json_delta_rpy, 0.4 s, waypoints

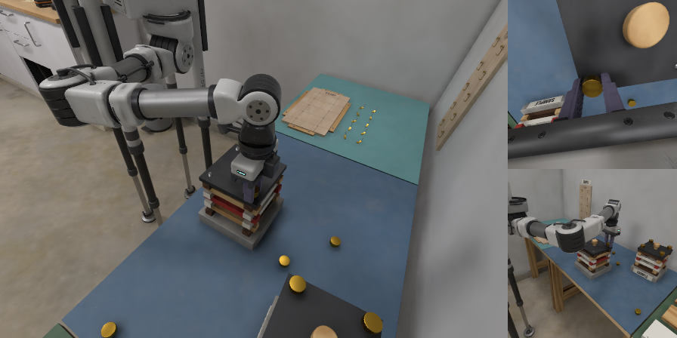R 723 -87 193, 0 0 -100, -35 94 0, 27. Base. Camera 985 -347 613, -52 51 -69, 66 75 6

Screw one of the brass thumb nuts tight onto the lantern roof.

{"arm": {"position": {"x": -0.1, "y": -0.1, "z": 0.0}, "rotation": {"roll": 0.0, "pitch": 0.0, "yaw": -11.3}, "grip": 0.18}, "base": {"forward": -0.2, "left": 0.1, "turn_left": 0.0}}
